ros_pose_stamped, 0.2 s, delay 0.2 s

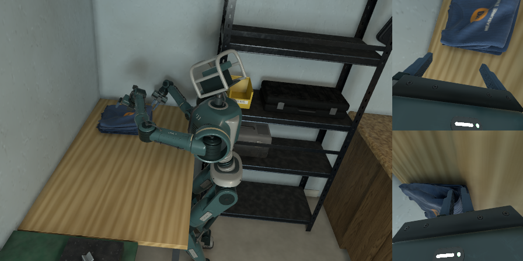R 449 -589 858, 48 17 -86, -87 0 -49, 17. L 543 -213 1044, 45 -44 -78, -89 -13 -44, 110. Base. Camera 136 1404 2025, -1 -83 -55, -99 -5 9
right_pose: {position: {x: 0.4490, y: -0.5887, z: 0.8581}, orientation: {x: -0.698, y: 0.665, z: -0.118, w: 0.236}}
right_gripper: {position: 0.0172}
left_pose: {position: {x: 0.5428, y: -0.2126, z: 1.0437}, orientation: {x: -0.675, y: 0.659, z: -0.332, w: 0.002}}
left_gripper: {position: 0.1099}
base: {forward: 0.0000, left: 0.0000, turn_left: 0.000}

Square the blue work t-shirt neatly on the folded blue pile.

right_pose: {position: {x: 0.4503, y: -0.5983, z: 0.8631}, orientation: {x: -0.699, y: 0.665, z: -0.118, w: 0.235}}
left_pose: {position: {x: 0.5428, y: -0.2125, z: 1.0437}, orientation: {x: -0.674, y: 0.659, z: -0.333, w: 0.002}}
left_gripper: {position: 0.1100}
base: {forward: -0.0001, left: 0.0001, turn_left: 0.000}
